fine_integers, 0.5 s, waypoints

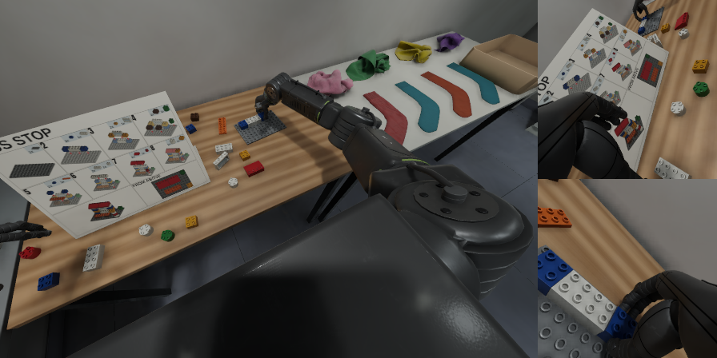R 693 -288 29, 0 0 -100, 100 9 0, 27, tips 13 20 104, 20 59 105, 6 59 105, -8 36 47, -18 35 43. L 359 373 191, 0 -1 -100, -76 64 0, 81, tips 13 10 103, 18 -89 104, 3 -90 105, -11 -90 102, -24 -88 86. Base. Camera 112 -29 560, 45 -23 -86, -45 -90 0
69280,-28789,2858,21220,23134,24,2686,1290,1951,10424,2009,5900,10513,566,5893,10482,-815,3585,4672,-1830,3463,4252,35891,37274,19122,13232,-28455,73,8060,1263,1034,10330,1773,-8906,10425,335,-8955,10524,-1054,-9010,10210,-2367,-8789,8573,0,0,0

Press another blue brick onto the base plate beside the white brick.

69282,-28817,4196,21225,23149,2,3620,1303,1408,10439,2024,6467,10554,568,6477,10500,-819,3593,4760,-1816,3464,4352,35944,37253,19126,13230,-28454,56,8060,1263,1034,10330,1774,-8906,10425,336,-8956,10524,-1054,-9010,10210,-2367,-8789,8573,-3,8,-2
